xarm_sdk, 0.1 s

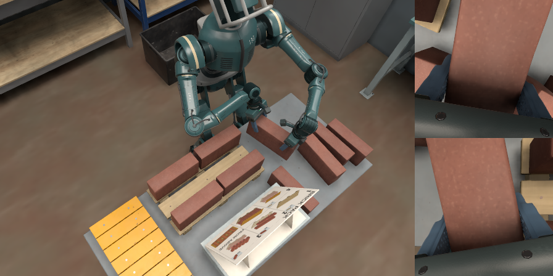R 383 8 217, 40 16 -90, 39 -92 0, 67. L 523 67 215, -20 -9 -98, -39 92 0, 67. Base. Camera 993 -659 1536, -43 26 -86, 46 89 4
right.set_servo_cartesian([382.7, 8.1, 216.9, 179.8, -25.6, 22.8])
right.set_gripper_position(517)
left.set_servo_cartesian([522.9, 66.9, 214.9, -179.9, -12.6, -157.0])
left.set_gripper_position(517)
base.move(0.0, 0.0, 0.0)

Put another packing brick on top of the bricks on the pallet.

right.set_servo_cartesian([380.4, 7.3, 271.4, 180.0, -26.1, 22.7])
right.set_gripper_position(440)
left.set_servo_cartesian([523.0, 67.9, 272.5, -179.4, -12.2, -157.0])
left.set_gripper_position(441)
